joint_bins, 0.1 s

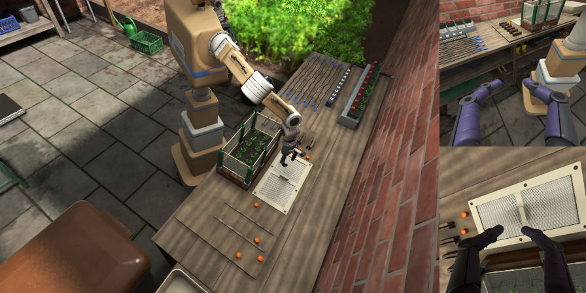R joints 48 103 -91 88 -35 2 -110, 194 -703 144, 20 -17 -96, -97 -19 -17, 31, tips 0 -24 146, 0 23 146. L joints 78 65 -100 71 -55 60 105, 370 339 239, 1 -86 -51, -100 -1 0, 38, tips 0 28 146, 0 -27 146. Torso joints 647. Base. Camera -433 -1109 1073, 29 54 -79, 90 -43 4

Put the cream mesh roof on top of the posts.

121 119 122 121 139 121 112 62 128 128 128 128 128 128 128 128 128 128 128 128 128 78 128 128 128 128 128 128 128 128 128 128
